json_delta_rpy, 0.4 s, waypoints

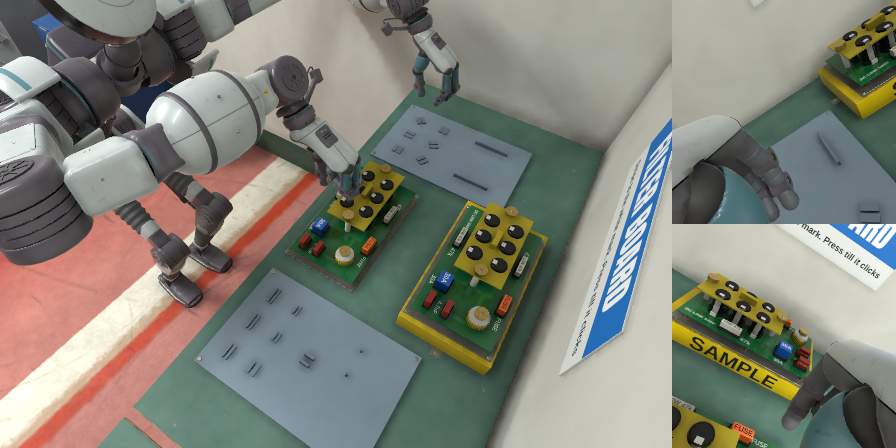R 707 48 1005, 3 1 -100, 99 -12 3, 29, tips 21 24 153, 22 93 155, 9 54 88. L 726 487 974, 1 -1 -100, -100 0 -1, 29, tips 22 -33 153, 34 -82 155, 9 -83 154. Base. Camera 1031 -477 1721, -31 50 -81, 84 54 2

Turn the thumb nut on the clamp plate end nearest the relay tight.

{"right": {"position": {"x": -39.3, "y": -65.3, "z": 11.6}, "rotation": {"roll": -0.3, "pitch": 1.1, "yaw": 4.5}, "grip": 0.39, "thumb": {"thumb_x": 0.4, "thumb_y": -11.1, "thumb_z": -0.1}, "index": {"index_x": -1.0, "index_y": 9.9, "index_z": 0.0}, "middle": {"middle_x": 0.0, "middle_y": 0.0, "middle_z": 4.2}}, "left": {"position": {"x": 0.0, "y": -0.5, "z": 0.4}, "rotation": {"roll": 0.1, "pitch": 0.0, "yaw": 0.0}, "grip": 0.25, "thumb": {"thumb_x": 0.1, "thumb_y": -0.1, "thumb_z": 0.4}, "index": {"index_x": 0.0, "index_y": -0.1, "index_z": 0.0}, "middle": {"middle_x": 0.0, "middle_y": 0.4, "middle_z": 0.0}}, "base": {"forward": 0.0, "left": -0.1, "turn_left": 0.0}}
